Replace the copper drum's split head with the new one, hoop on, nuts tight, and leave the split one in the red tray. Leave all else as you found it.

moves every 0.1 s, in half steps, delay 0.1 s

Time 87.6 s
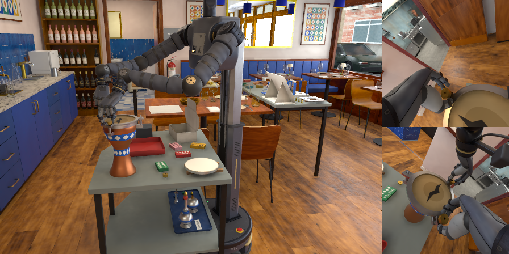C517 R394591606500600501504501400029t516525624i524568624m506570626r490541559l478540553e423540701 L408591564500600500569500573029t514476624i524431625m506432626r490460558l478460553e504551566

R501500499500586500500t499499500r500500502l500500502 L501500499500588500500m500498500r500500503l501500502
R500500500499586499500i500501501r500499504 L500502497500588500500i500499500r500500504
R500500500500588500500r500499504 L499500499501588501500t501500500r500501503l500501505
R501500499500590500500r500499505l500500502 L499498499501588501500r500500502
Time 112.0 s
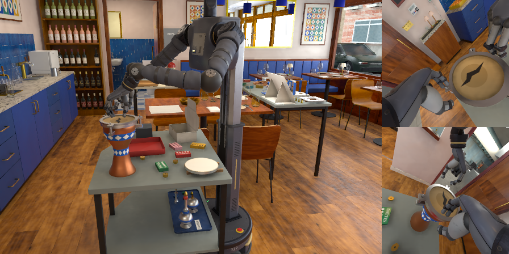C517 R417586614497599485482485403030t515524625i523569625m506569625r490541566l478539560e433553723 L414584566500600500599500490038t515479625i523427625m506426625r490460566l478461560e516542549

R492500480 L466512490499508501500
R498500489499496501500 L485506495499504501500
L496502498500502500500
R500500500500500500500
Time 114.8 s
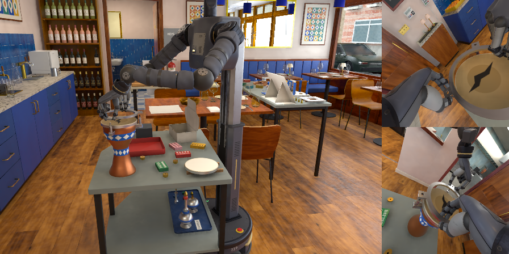C517 R415587611498599484487484402010t515534624i524559626m506559625r490541557l479540552e432552720 L409587565500600500599500486019t515470624i523437625m506437625r490459557l478459551e512542552

Rt500510497i498494498r500501499l500501499 Lt501480493
Rt500509497 Lr499498499
Rt500508498i499494498m500496498r500501499l500501499
R503498500r499501499 L503498500t501478492m500510496
R514490503t500509497m500495498l500501500 L514492503
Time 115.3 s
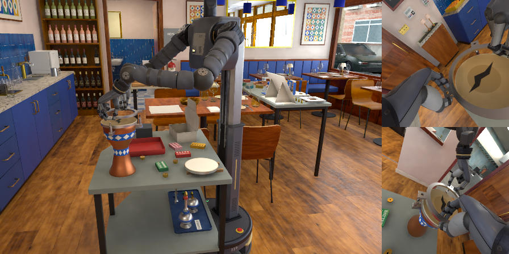C517 R415586611498599484487484402011t515533624i524559626m506559625r490542556l478541551e432552720 L409586564500600500599500486019t515470624i524437625m506437625r490457556l478458551e512542551

R531482507 L531484504500498500500e528494480
R553472511 L556474508
R576466512500498500500r500501500 L577466511
R591468511500496500500t501511497i498493498m499494498 L596466510500498500500
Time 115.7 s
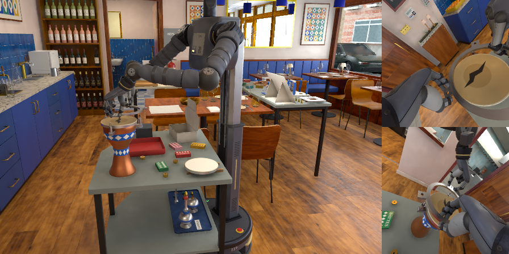C517 R423582612498599484487484402010t515533624i524559626m507559625r490542556l478542551e432552721 L417582566500600500599500487019t515470624i524437625m507437625r490457556l478458551e518541548

R596474510500496500500i498492497m499494497 L603472509500496500500
R599484507500496500500 L606484506500496500500
R599494507500494500500 L606496506501496499500
R596506507501494499500 L607508505501494499500
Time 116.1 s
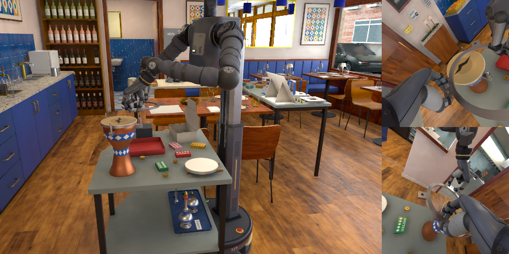C517 R446577614498599484491484402010t515533624i523558626m506559625r490543556l478542551e437557721 L442578568499600500600501491019t515470624i524437625m507437625r490457556l478458551e542538540

R593516507501492499500t501513496 L607516505501494499500t501479493
R587528507500492500500m500494497 L605528505500494500500
R585538507500492500500 L599538505500492500500
R580546505500490500500i499492497m500493497 L596548504501490499500
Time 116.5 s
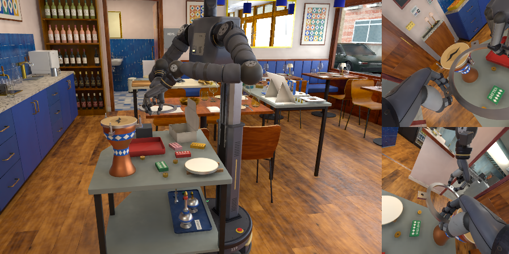C517 R466583615499599484496484401010t515534624i523558626m506559625r490543556l478542551e445564720 L464583568499600500600501496019t515470624i524437625m507437625r490457556l478458551e564531538

R575554505500490500500t501513496 L592554503500490497500
R568560503500488500500 L588560504499490499500
R565564503500488500500 L585564504500488500500
R561566501500488500500 L582568501500488500500
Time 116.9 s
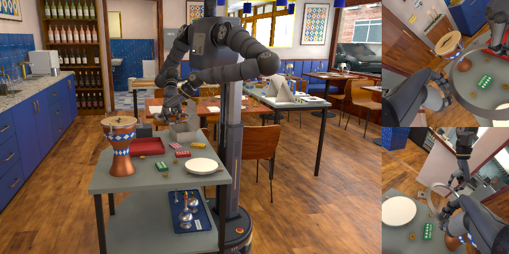C517 R481595616500599484504484401010t515534624i524558625m506559625r490543556l478542551e454570721 L483596569499600500600501505019t515470624i524437625m507437625r490457556l478458551e578522539

R558568498500486500500 L581568500500488500500
R557570497500486500500e523512498 L581570500500486500500
R554570497500486500500 L579572498501486499500
R553568495500484500500 L578572499500486500500e522500512
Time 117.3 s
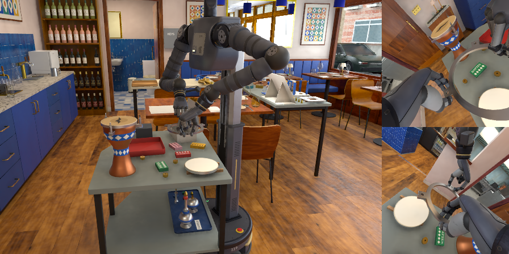C517 R494610615502599485514485402010t515533624i524558625m506558625r490543556l478542551e460573721 L501611569500600500599500515019t515470624i524437625m507437625r490457556l478458551e585519542

R553568495500484500500 L578568499500484500500
R548564497499484499500 L575564502500484500500t501482494i498509497m499508497
R544556498497484500500 L568556503500486500500t502480493i498510497m499509496
R533540500499488501500 L549540504500490500500t501486496i498508498m499506498
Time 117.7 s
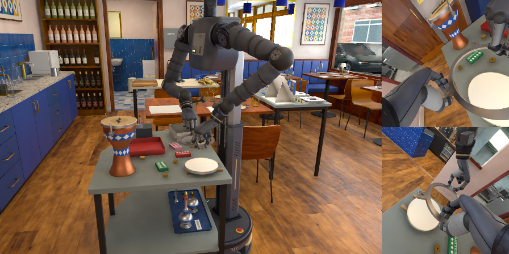C517 R503623614503599485524485404010t515533624i524558625m506558625r490543556l478542551e464574719 L515624569499600501597500525019t515470624i524437625m506437625r490457556l478458551e589520544

R520526501500492500500 L532526503500492500500t501485496
R510514499 L517514501
R504506499 L507508499497498500500
hold
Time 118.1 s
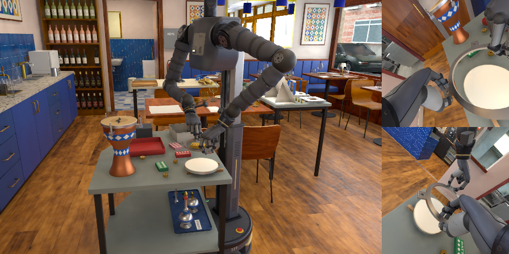C517 R508628614504599485529485406010t515534624i524558625m506558625r490543556l478542551e466575716 L521629569499600500596501529019t515471624i523437625m506436625r490457556l478458551e593522548

L501500501
L500498500500500500500
hold
Lt501486496i499508498
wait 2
